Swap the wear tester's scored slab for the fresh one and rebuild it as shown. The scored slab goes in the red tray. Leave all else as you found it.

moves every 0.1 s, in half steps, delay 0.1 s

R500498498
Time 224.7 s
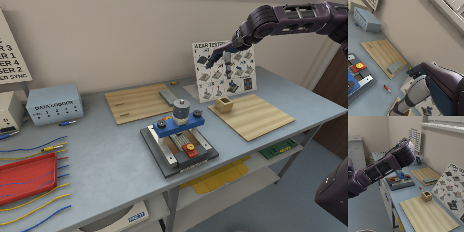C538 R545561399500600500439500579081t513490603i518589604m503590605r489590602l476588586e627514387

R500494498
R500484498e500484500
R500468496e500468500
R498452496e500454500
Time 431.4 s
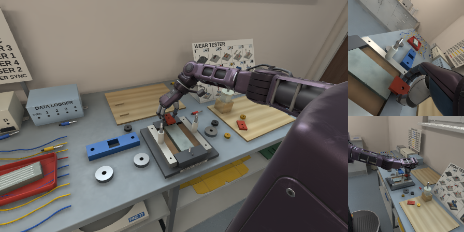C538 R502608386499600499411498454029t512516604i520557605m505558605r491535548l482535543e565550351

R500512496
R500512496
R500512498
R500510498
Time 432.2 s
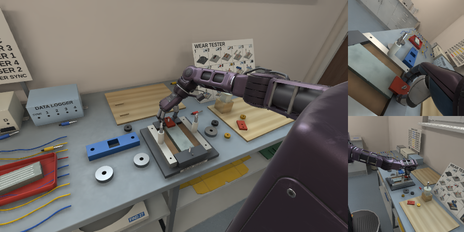C538 R502612385499600499411498454029t512516604i520557605m505558605r491535548l482535543e563552350

Rt500499500i500501500m500501500r500499500
R500498498t500498500i500503500m500503500r500499501
R500496498t500496500i500504500m500504500
R500492498t500491500i500512500m500511500r500500502l500500501
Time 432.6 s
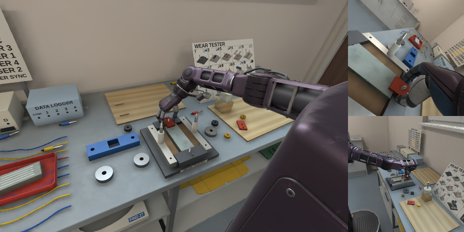C538 R502612386499600499411499454033t512514605i520559605m505559605r492534548l482535543e563552350

R500484498t500494500i500510500r500500503l500500503
R504474498500502500500t501498500i500506500m500506500r500499503l500499503
R528458500500510500500r500499505l501498504e557476513
R558448507500518500500r500500504
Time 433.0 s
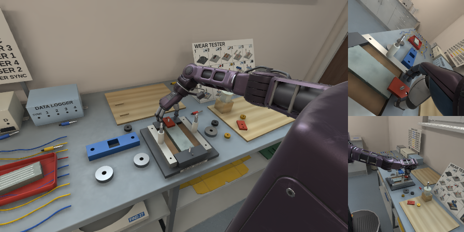C538 R502609386499600499411498454049t512508605i520569606m505570606r492534551l482535546e565551351

R593462513500522500500l500500501
R611486516500520500500l500500501
R621508517500518498500r500500501l500500501
R621514517500518498500l500499502
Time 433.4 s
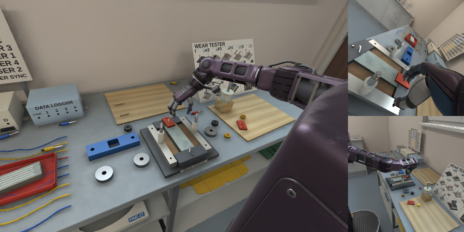C538 R518603388499600500406499466049t513509605i520569606m505570606r492534554l482533548e584547352

R621520517500518498500l500500501e583496477
R623518519500518500500
R623518519500518500500
R621518517500520500500
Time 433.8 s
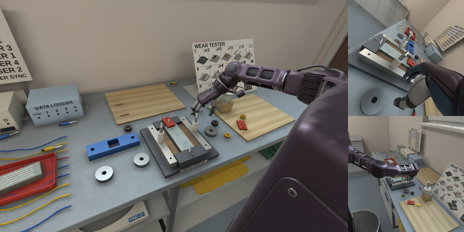C538 R541606392499600500403499477049t513509605i520569606m505570606r492534555l482533550e600547348

R621518517500520498500
R623518517500518498500
R621520519500516498500
R617524518500516500500
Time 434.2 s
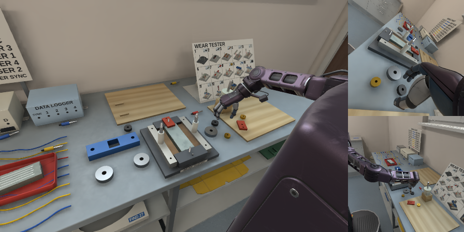C538 R565610396500600500401500490048t513509605i520569606m505570606r492534555l482533550e611547342

R591528513500516500500e508504496
R565530509502516498500e504506498
R530520504
hold
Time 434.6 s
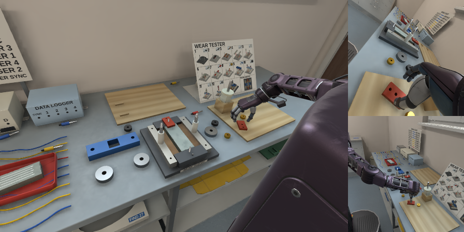C538 R584615399499600500400499500048t513509605i520569606m505570606r492534555l482533550e614548340

R500500498
hold
hold
R498516496500502500500t500505500i500495500m501495500
R496532494
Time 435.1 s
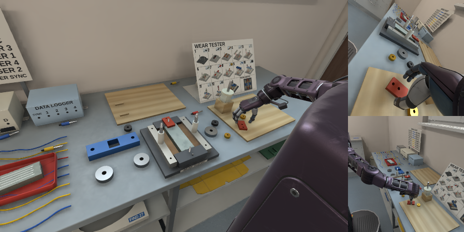C538 R585616399500600500400500502048t513509605i520569606m505570606r492534555l482533550e614549340

R496530494t500505500i500495500m500495500
Rt500504500i500494500m500494500
Rt500504500i500494500m500495500
Rt500504500i500494500m500494500
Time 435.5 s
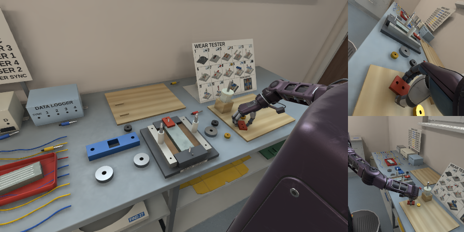C538 R585621399500600500400500503037t513514605i520563606m505564606r492534555l482533550e612551340

Rt500504500i500494500m500494500
Rt499500500i500496500m500499500
Rt500508499i499496499m500497499
Rt501517496i499493498m499493497r500500498l500500498
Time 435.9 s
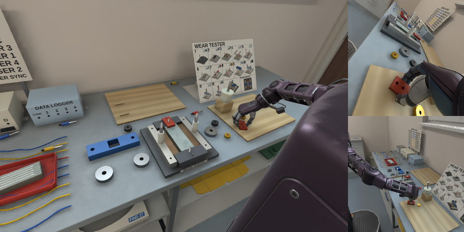C538 R585621399500600500400500503032t513515605i520559606m506559606r492534555l482533550e612551340

Rt502523494i499490497m499490496l501500498
Ri499489497r500500497
Rt502522494i499487497m500489496l501501498
R500498498r500500498l500500498
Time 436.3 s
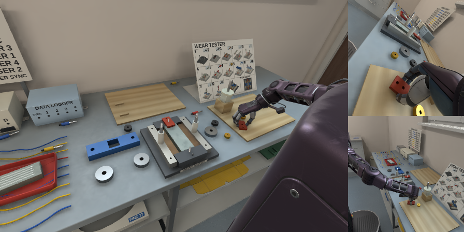C538 R585621399500600500400500503029t513517604i520559606m505559605r492534553l482533548e612551340

R500494498r500500498l500500498
R489482491500496500500
R467466474500486500500r500500498l500500498
R441458455500482500500
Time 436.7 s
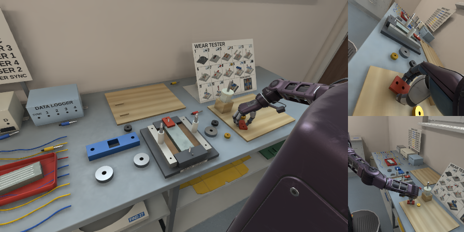C538 R584619398500600500400500501029t513517605i520558606m505559605r492534551l482533545e613551340

R422462436500482500500r500500498l500501498
R410468427500482500500
R406472423498480500500
R404474423498480500500r500501499l500501499e504486502
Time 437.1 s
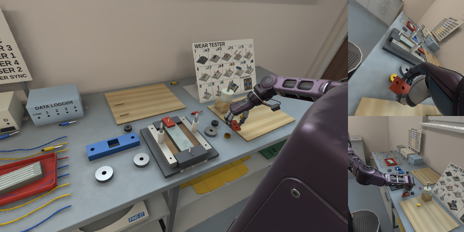C538 R569612386501600501401501489029t513517605i520558606m505558605r492534548l482534543e620546337

R402476421498478502500e494490508
R402474423500478502500
R402474423500478502500
R402474423500480500500r500501499
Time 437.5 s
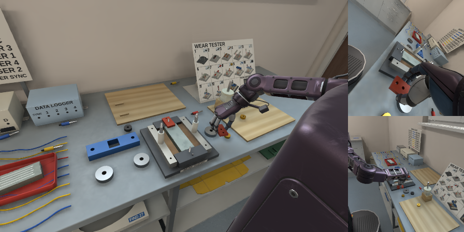C538 R551608372500600501403500475029t513517605i520558606m505558605r492534548l482535543e619544338

R404476423498480500500
R404478423498482500500
R404482425500482502500e451508527
R418492434500482502500
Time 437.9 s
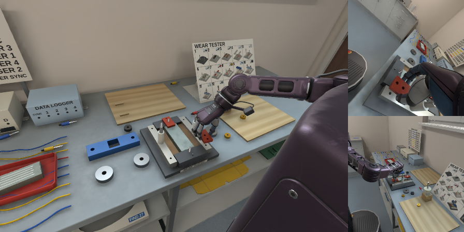C538 R532603358500600500407500463029t513517605i520558606m505558605r492535547l482535542e613546342

R441508451500482500500
R466516472500486500500
R487512489
hold
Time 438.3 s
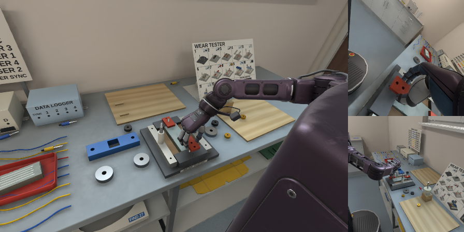C538 R522605350500600500412500453029t513517605i520558606m505558605r492535547l482535542e604548346

hold
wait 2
R498500496498500500500
R498502496496502500500
R498506496
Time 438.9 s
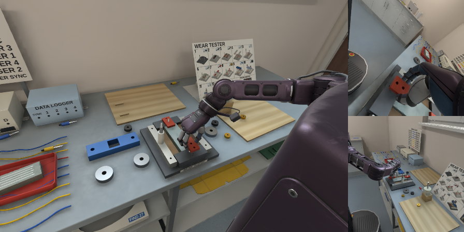C538 R522605350500600500412500453029t513517605i520558606m505558605r492535547l482535542e604549346

R500508498
R500510498
R500510498
R498512498
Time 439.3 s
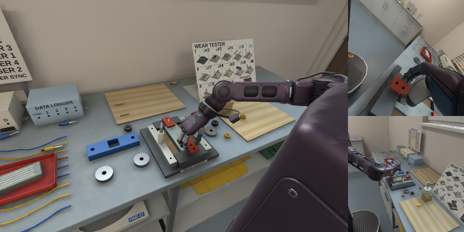C538 R522606349499600499411499454029t513517605i520558606m505558605r492535547l482535542e603549345

R498512498
R498512498
R498512498t503523494r499501500
R498512498
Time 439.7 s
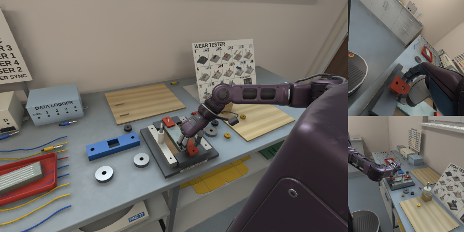C538 R522609349500600499411499454029t513517605i520558606m505558605r492535547l482535542e603551345

R500512498
R500510498
R500508498
hold
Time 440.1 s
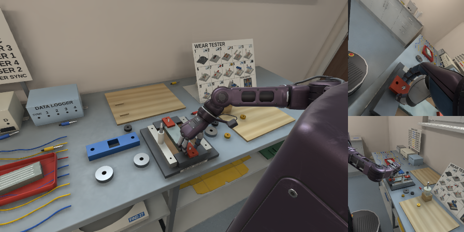C538 R522611349499600499411499454029t513517605i520558606m505558605r491536547l482535542e603552345

hold
Rt502519495i498489497m500491497
R498498498t501508499i499495499m500496499
Rt500499500i500501500m500501500
Rt500497500i500503500m500503500
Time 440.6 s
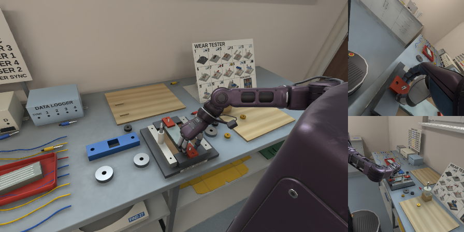C538 R522612349500600499411499454030t514516605i520558606m506558605r491536547l482535542e603552345

R500496498t500496500i500505500m500505500
R500492498t500492500i500510500m500509500r500499503l500499503
R500484498t499496500i500508500m500507500
R500476498500502500500i500504500r500499506l501498505
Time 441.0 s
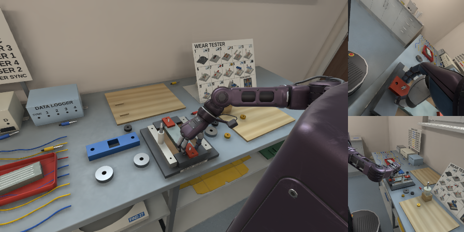C538 R522611349499600499411499454044t513510605i520566606m506566605r491535549l482535544e603552345

R508462508500514500500t499501500r500499504l500500503
R521454519500528500500r500500503l500500502
R546460542500536500500r500500502l500500501
R567478560500536500500l500500501
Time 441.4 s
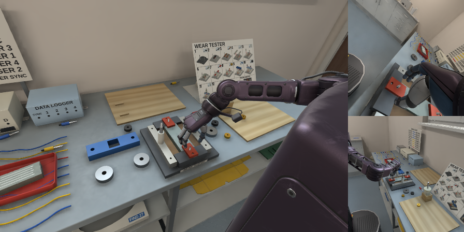C538 R525604352499600499407499464046t512510605i520568606m506568605r491534553l481534548e606548344

R580496574502536500500e555472475
R582508578500534500500r500500501l501500501
R584512580500534498500
R584514580500534498500r500499501
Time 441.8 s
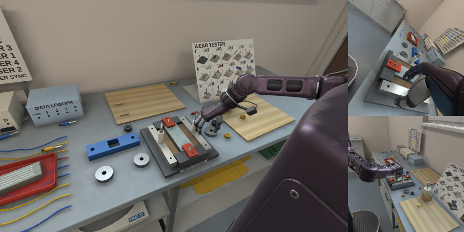C538 R540603366499600499401499487046t512510605i520568606m506568605r491534555l482534549e617543340

R586514579502536498500l500499501
R584514580502536500500
R586516579502536500500
R584516580502536498500
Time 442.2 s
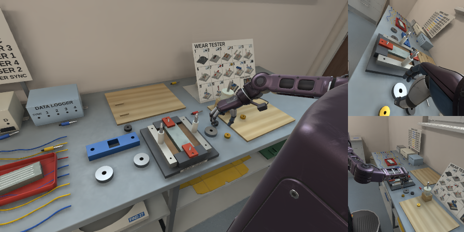C538 R556606382499600499401499511046t512510605i520568606m506568605r491533556l482533550e622542336

R586514579502536498500
R584514580502536498500
R584516578500534498500e486508507
R582516578500532498500e475510517
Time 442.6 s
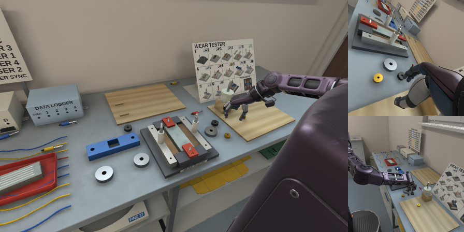C538 R573609397499600500406500534046t512510605i520568606m506568605r491533556l482533550e623543335

R580520576502532500500
R574524570502532500500
R551526547502528498500
R525522525502522498500
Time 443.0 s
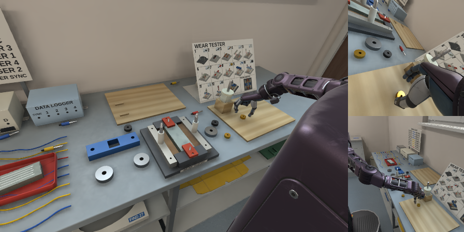C538 R589613411499600499415499553046t512510605i520568606m506568605r491533556l482533550e617547339

R506512508502514498500
hold
hold
R498498498
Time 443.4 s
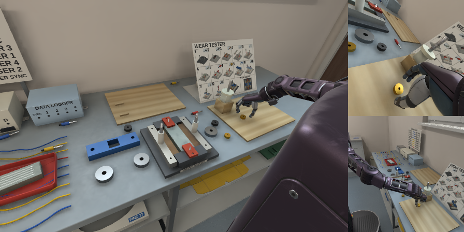C538 R591616413500600500420500560046t512510605i520568606m506568605r491533556l482533550e615549339

hold
hold
R498498498
R496498498
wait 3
R498516496t500505500i500495500m499495500
R498530494
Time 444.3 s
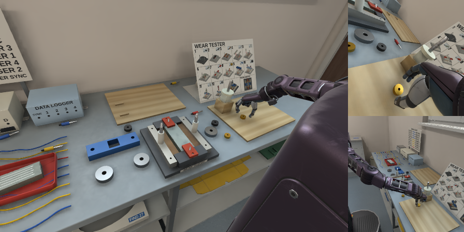C538 R591616413500600500420500560046t512510605i520568606m506568605r491533556l482533550e615549340

R498530494i500494500m500495500
Rt500504500i500493500m500495500
Rt500505500i500493500m500495500
Rt500505500i500492500m500495500
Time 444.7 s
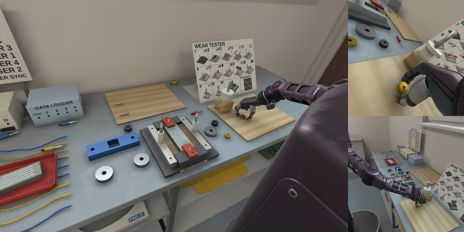C538 R591620413500600500420500560032t513516605i520560606m505561605r491533556l482533550e613551340

Rt500506500i500492500m500495500
Rt500506500i500492500m500495500
Rt500503500i500497499m500495500
R500498498t500501499m500495500
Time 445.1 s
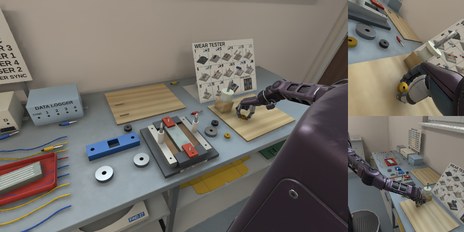C538 R590620413500600500420500560021t512520605i521553607m505555605r491533556l482533550e613551340

Rm500494500
Rt501509498i499493499m500498499
Rt502519496i498490498m500496498r500500498l501501498
Rt502521495i498490497m500495497
